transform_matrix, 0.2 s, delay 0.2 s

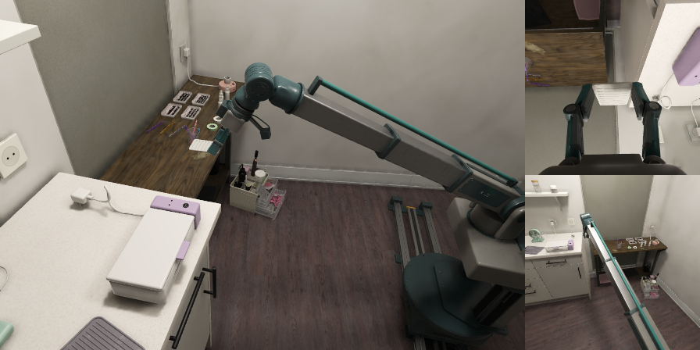R 1049 313 1050, 47 2 -88, -3 100 0, 51. Base. Camera 808 1067 1598, 10 -76 -64, -98 -20 8
matrix: -0.882 -0.029 0.470 1.049 -0.024 1.000 0.017 0.313 -0.471 0.004 -0.882 1.050; gripper: 0.051
base: 0.000 0.000 0.000

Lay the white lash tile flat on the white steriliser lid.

matrix: -0.882 -0.029 0.470 1.049 -0.024 1.000 0.017 0.312 -0.470 0.004 -0.883 1.050; gripper: 0.048
base: -0.001 0.121 -0.002
